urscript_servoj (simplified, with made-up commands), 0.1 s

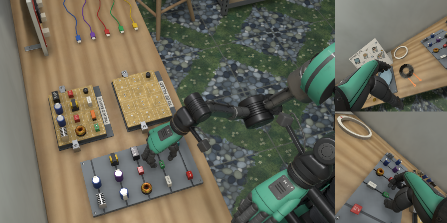R joints 34 21 3 114 14 -99 13, 555 -309 51, -1 0 -100, 98 -19 -1, 35, tips 15 22 124, 23 72 125, 6 72 125, -10 40 66, -22 39 59. L joints 123 28 -77 107 77 -98 76, 491 10 278, 0 0 -100, -100 0 0, 96, tips 15 12 123, 21 -106 124, 4 -106 125, -13 -107 122, -28 -104 102. Torso joints 169. Base. Camera 832 210 1104, -29 -51 -81, -87 49 1
right: servoj([0.5940, 0.3585, 0.0576, 1.9959, 0.2517, -1.7362, 0.2294])
right: rq_move(163)
right: set_thumb([0.015, 0.022, 0.124])
right: set_index([0.023, 0.072, 0.125])
right: set_middle([0.006, 0.072, 0.125])
right: set_ring([-0.010, 0.040, 0.066])
right: set_little([-0.022, 0.039, 0.059])
left: servoj([2.1422, 0.4924, -1.3514, 1.8670, 1.3404, -1.7165, 1.3294])
left: rq_move(0)
left: set_thumb([0.015, 0.012, 0.123])
left: set_index([0.021, -0.106, 0.124])
left: set_middle([0.004, -0.106, 0.125])
left: set_ring([-0.013, -0.107, 0.122])
left: set_little([-0.028, -0.104, 0.102])
set_torso([0.169])
set_base([0.000, 0.000, 0.0000])

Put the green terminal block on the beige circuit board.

right: servoj([0.5571, 0.3564, 0.0618, 1.9885, 0.2527, -1.6929, 0.2202])
right: rq_move(184)
right: set_thumb([0.015, 0.027, 0.124])
right: set_index([0.023, 0.068, 0.125])
right: set_middle([0.006, 0.067, 0.125])
right: set_ring([-0.010, 0.040, 0.065])
right: set_little([-0.021, 0.039, 0.059])
set_base([0.000, 0.000, 0.0002])
